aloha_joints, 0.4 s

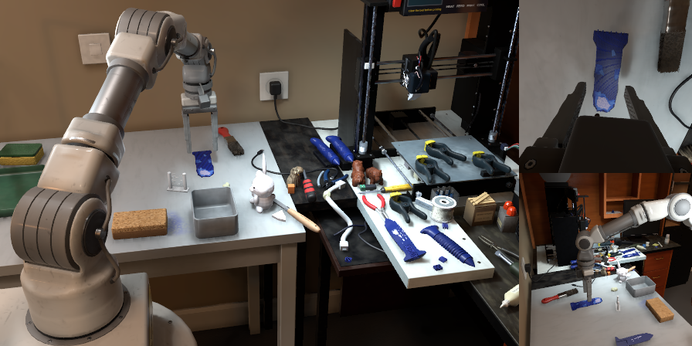R joints 25 56 9 61 -8 64 -17, 614 -228 50, 0 0 -100, 0 -100 0, 53. Torso joints 226. Camera -650 -162 675, 86 -14 -49, -17 -99 -1
[0.442, 0.982, 0.153, 1.056, -0.142, 1.113, -0.293, 0.66, 0.226]

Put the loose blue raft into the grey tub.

[0.438, 1.040, 0.146, 1.065, -0.145, 1.045, -0.290, 0.66, 0.226]
